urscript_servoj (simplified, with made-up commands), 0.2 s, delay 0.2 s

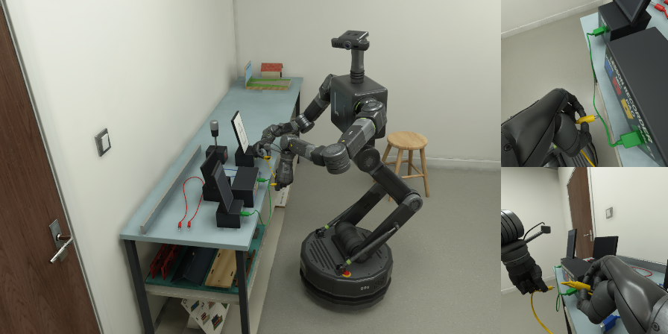R joints 22 32 -35 106 78 -28 6, 462 -9 102, 3 84 -54, 85 26 45, 1, tips 17 35 106, 19 56 108, 7 45 62, -11 43 56, -23 42 51. L joints 76 41 -93 114 55 -90 162, 447 150 39, 20 -43 -88, -18 -90 40, 1, tips 16 -34 106, 18 -56 109, 7 -45 62, -10 -43 55, -22 -42 51. Torso joints 286. Base. Camera 878 1825 1078, -16 -86 -47, -98 21 -5
right: servoj([0.3851, 0.5521, -0.6107, 1.8527, 1.3538, -0.4862, 0.1088])
right: rq_move(252)
right: set_thumb([0.017, 0.035, 0.106])
right: set_index([0.019, 0.056, 0.108])
right: set_middle([0.007, 0.045, 0.062])
right: set_ring([-0.011, 0.043, 0.056])
right: set_little([-0.023, 0.042, 0.051])
left: servoj([1.3350, 0.7203, -1.6161, 1.9816, 0.9683, -1.5628, 2.8208])
left: rq_move(253)
left: set_thumb([0.016, -0.034, 0.106])
left: set_index([0.018, -0.056, 0.109])
left: set_middle([0.007, -0.045, 0.062])
left: set_ring([-0.010, -0.043, 0.055])
left: set_little([-0.022, -0.042, 0.051])
set_torso([0.286])
set_base([0.000, 0.000, 0.0000])

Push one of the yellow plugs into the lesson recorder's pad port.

right: servoj([0.6611, 0.4401, -0.6453, 1.6458, 1.5498, -0.7099, 0.2536])
right: rq_move(255)
right: set_thumb([0.019, 0.048, 0.099])
right: set_index([0.021, 0.044, 0.101])
right: set_ring([-0.010, 0.043, 0.056])
right: set_little([-0.022, 0.042, 0.051])
left: rq_move(255)
left: set_thumb([0.018, -0.048, 0.099])
left: set_index([0.022, -0.043, 0.101])
left: set_middle([0.007, -0.046, 0.062])
left: set_little([-0.021, -0.041, 0.051])
set_base([0.000, 0.000, 0.0001])
